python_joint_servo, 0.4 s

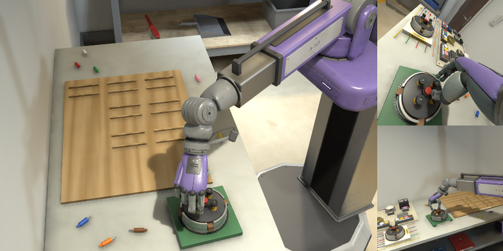R joints -18 85 115 26 -57 -46, 665 284 951, 0 0 -100, 57 82 0, 31, tips 16 24 123, 24 69 123, 6 69 123, -9 31 79, -18 32 70. Torso joints 705. Base. Camera 997 916 1847, -32 -67 -67, -90 43 0
arm.servo_j([-0.313, 1.483, 0.115, 0.458, -0.995, -0.811])
arm.gripper.move(0.031)
arm.move_thumb(0.016, 0.024, 0.123)
arm.move_index(0.024, 0.069, 0.123)
arm.move_middle(0.006, 0.069, 0.123)
arm.move_ring(-0.009, 0.031, 0.079)
arm.move_little(-0.018, 0.032, 0.070)
torso.move(0.705)
base.move(0.000, 0.000, 0.000)

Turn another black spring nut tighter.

arm.servo_j([-0.268, 1.499, 0.185, 0.641, -1.412, -1.476])
arm.gripper.move(0.029)
arm.move_thumb(0.016, 0.026, 0.122)
arm.move_index(0.024, 0.070, 0.123)
arm.move_middle(0.006, 0.070, 0.123)
arm.move_ring(-0.009, 0.031, 0.078)
arm.move_little(-0.018, 0.033, 0.070)
